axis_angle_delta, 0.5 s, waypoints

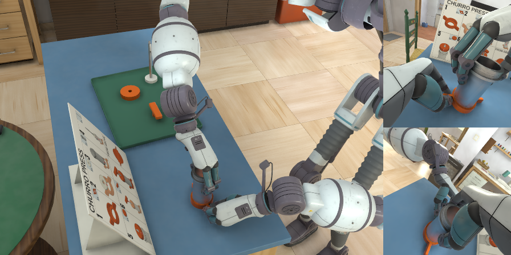R 667 -87 97, 1 3 -100, 16 99 3, 51, tips 21 20 153, 34 92 155, 9 91 154. L 672 -34 19, 3 -72 -70, -100 -5 0, 0, tips 21 -48 153, 24 -70 155, 8 -56 78. Base. Camera 1216 551 1065, -46 -58 -67, -80 60 3

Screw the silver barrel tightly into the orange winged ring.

right position: 0.1 0.0 -0.1; rotation: 0.01 -0.04 -1.00 9.3; gripper: 3.7; thumb: 0.3 2.6 -0.5; index: -0.2 -1.4 -0.2; middle: 0.0 -1.2 -0.3
left position: 0.0 0.0 0.0; rotation: 0.03 -0.05 -1.00 0.5; thumb: 0.2 -1.2 -0.4; index: 0.2 1.4 -0.5; middle: 0.0 0.0 0.0
base: 0.0 0.0 0.0
